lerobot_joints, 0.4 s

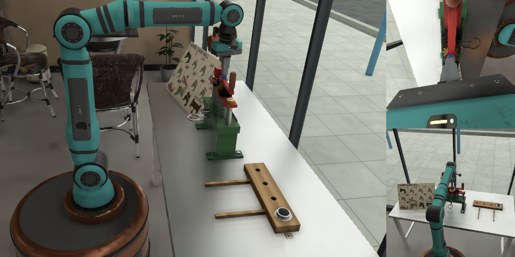R joints -2 -5 94 0 90 -104, 611 18 324, 1 0 -100, -96 -27 -1, 0. Base. Camera 255 -1240 810, 16 85 -50, 99 -16 5
{"j1.pos": -1.9, "j2.pos": -4.6, "j3.pos": 93.8, "j4.pos": -0.1, "j5.pos": 90.0, "j6.pos": -104.0, "grip.pos": 0, "forward.pos": 0.0, "left.pos": 0.0, "turn_left.pos": 0.0}

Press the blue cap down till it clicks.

{"j1.pos": -1.9, "j2.pos": -4.3, "j3.pos": 93.2, "j4.pos": 0.1, "j5.pos": 91.4, "j6.pos": -104.0, "grip.pos": 31, "forward.pos": 0.1, "left.pos": 0.0, "turn_left.pos": 0.0}
